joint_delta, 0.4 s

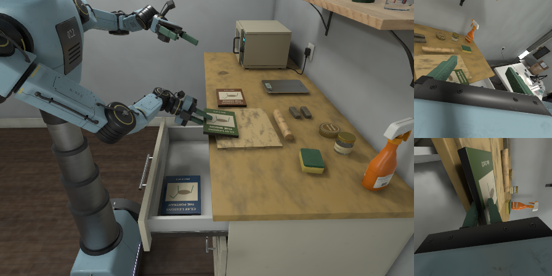R joints 42 -10 -84 65 -22 -76 1, 508 123 935, 89 -2 -45, 45 -1 89, 23. L joints 28 71 -27 140 51 -31 -131, 427 172 1241, 71 -66 -23, -58 -74 33, 110. Torso joints 418. Camera 479 -819 1477, 2 83 -55, 100 -3 0

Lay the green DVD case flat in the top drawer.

R527517519577540447452487 L500500500499500500499500
